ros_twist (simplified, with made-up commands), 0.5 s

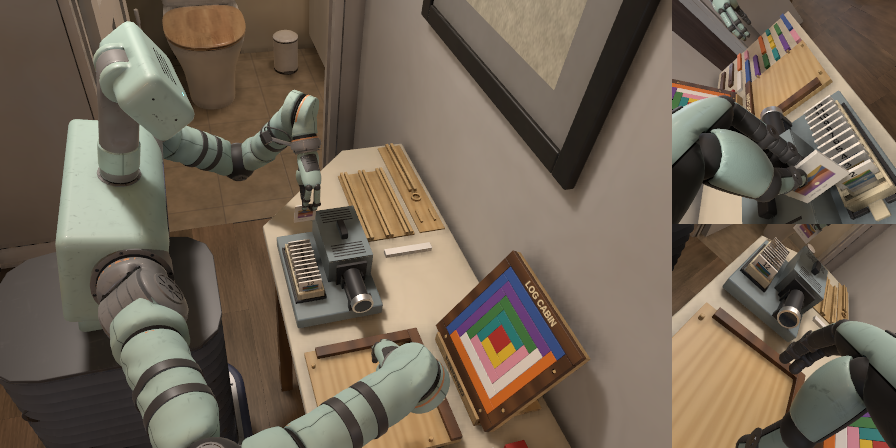R 442 -350 172, 0 0 -100, 18 98 0, 68, tips 13 -1 104, 18 80 105, 4 79 105. L 414 92 177, -8 -7 -99, -17 98 -5, 0, tips 12 -33 104, 18 -44 106, 4 -46 105. Base. Camera 206 -782 1013, 22 67 -71, 96 -26 5

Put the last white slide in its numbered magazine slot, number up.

right_twist: {linear: {x: 0.000, y: 0.000, z: 0.000}, angular: {x: 0.00, y: 0.00, z: 0.00}}
right_gripper: {position: 0.069}
right_thumb: {thumb_x: 0.000, thumb_y: 0.000, thumb_z: 0.000}
right_index: {index_x: 0.000, index_y: 0.000, index_z: 0.000}
right_middle: {middle_x: 0.000, middle_y: 0.000, middle_z: 0.000}
left_twist: {linear: {x: -0.030, y: -0.016, z: -0.104}, angular: {x: -0.03, y: 0.00, z: -0.30}}
left_gripper: {position: 0.000}
left_thumb: {thumb_x: 0.000, thumb_y: 0.000, thumb_z: 0.000}
left_index: {index_x: 0.000, index_y: 0.000, index_z: 0.000}
left_middle: {middle_x: 0.000, middle_y: 0.000, middle_z: 0.000}
cmd_vel: {linear: {x: 0.000, y: 0.000}, angular: {z: 0.000}}
